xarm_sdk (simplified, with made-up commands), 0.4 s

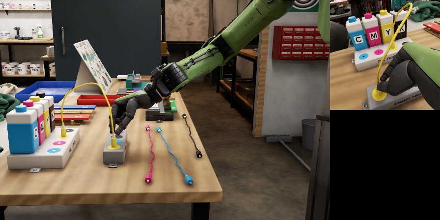R 469 -465 86, 63 16 -76, 26 -96 1, 0, tips 16 36 125, 16 53 125, 6 44 67, -10 42 59. Base. Camera 1042 336 388, -67 -70 -24, -72 69 1
arm.set_servo_cartesian([468.6, -465.1, 85.8, 179.2, -40.2, 15.8])
arm.set_gripper_position(0)
arm.move_thumb(16.5, 35.6, 124.9)
arm.move_index(16.4, 53.4, 125.0)
arm.move_middle(6.2, 44.2, 66.8)
arm.move_ring(-10.1, 41.9, 59.5)
base.move(0.0, 0.0, 0.0)

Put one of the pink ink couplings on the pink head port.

arm.set_servo_cartesian([400.9, -500.0, 118.3, 167.0, -20.9, 20.0])
arm.set_gripper_position(148)
arm.move_thumb(14.9, 25.1, 124.2)
arm.move_index(15.0, 68.9, 125.2)
arm.move_middle(6.3, 43.9, 72.5)
arm.move_ring(-10.1, 39.9, 65.4)
base.move(-0.1, 0.0, -0.1)
